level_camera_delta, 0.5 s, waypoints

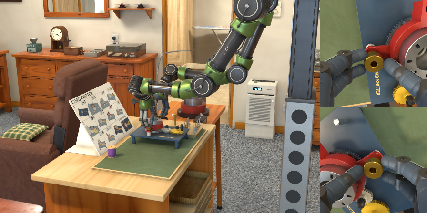R -13 673 2166, -7 99 -7, 71 11 69, 23, tips 0 -22 145, 12 19 146, -12 18 146. L -65 673 2024, 6 99 9, 50 -11 86, 22, tips 0 22 146, 12 -17 147, -12 -17 146. Base. Camera 795, 0 28 96, 100 1 0

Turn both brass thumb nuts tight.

R498501499498368500494t500501500i500495500m500496500 L500502500502371501496t500498500i500504500m500504500 B500500500
